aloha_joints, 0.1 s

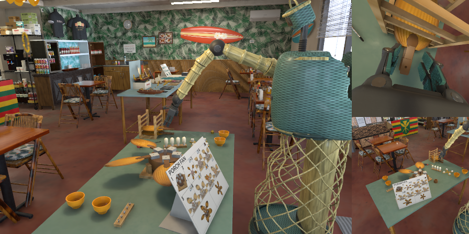R joints 116 -3 -4 83 -33 -11 34, 944 -264 880, 41 -17 -89, -5 -98 17, 54. Torso joints 723. Base. Camera 506 1667 1491, 18 -94 -27, -98 -18 -2
[2.026, -0.055, -0.070, 1.443, -0.573, -0.189, 0.596, 0.48, 0.723, 0.000, 0.000, 0.000]

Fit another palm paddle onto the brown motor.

[2.013, -0.063, -0.080, 1.433, -0.569, -0.184, 0.602, 0.48, 0.723, 0.000, 0.000, 0.000]
